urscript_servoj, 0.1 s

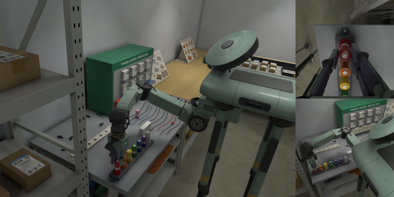R joints -5 107 -84 102 -72 92 19, 481 419 97, 0 0 -100, 100 -1 0, 27. Torso joints 592. Base. Camera -9 1142 857, 40 -81 -43, -88 -48 8
servoj([-0.0947, 1.8660, -1.4671, 1.7798, -1.2598, 1.6065, 0.3303])
rq_move(198)
set_torso([0.592])
set_base([0.000, 0.000, 0.0000])

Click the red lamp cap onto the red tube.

servoj([-0.0947, 1.8625, -1.4718, 1.7821, -1.2635, 1.6024, 0.3310])
rq_move(218)
